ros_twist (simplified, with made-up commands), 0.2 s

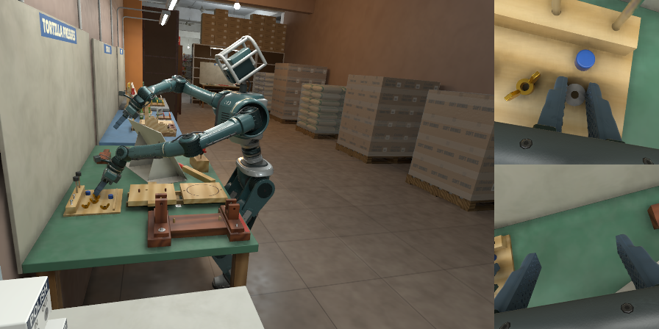R 642 -94 1068, 65 -2 -76, -4 -100 0, 82. L 711 187 824, 57 0 -82, 2 -100 1, 21. Base. Camera 505 1602 1387, -30 -91 -29, -95 29 8

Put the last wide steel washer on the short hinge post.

right_twist: {linear: {x: 0.000, y: 0.000, z: 0.000}, angular: {x: 0.00, y: 0.00, z: 0.00}}
right_gripper: {position: 0.082}
left_twist: {linear: {x: -0.001, y: 0.001, z: 0.027}, angular: {x: 0.00, y: 0.00, z: 0.00}}
left_gripper: {position: 0.018}
cmd_vel: {linear: {x: 0.000, y: 0.000}, angular: {z: 0.00}}
